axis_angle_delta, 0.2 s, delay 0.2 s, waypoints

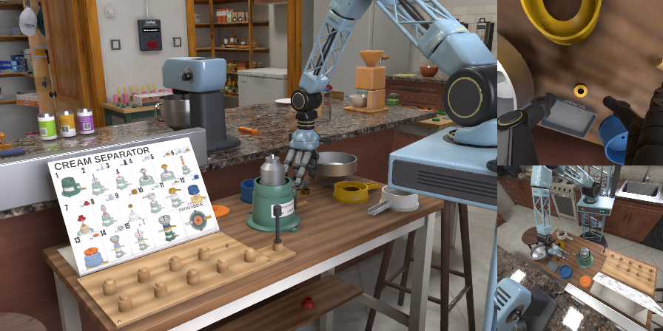R 680 -176 58, 0 0 -100, -17 98 0, 86, tips 0 -56 176, 30 125 157, 0 53 178, -30 125 157. Base. Camera -263 1158 573, 65 -71 -28, -74 -67 -3

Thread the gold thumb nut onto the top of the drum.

position: 0.1 0.1 -1.9; rotation: -0.56 -0.80 0.21 0.1; gripper: 7.2; thumb: 0.0 0.9 0.0; index: 0.0 0.0 0.1; middle: 0.0 -0.9 0.0; ring: 0.0 -0.1 0.1
base: 0.0 0.0 0.0
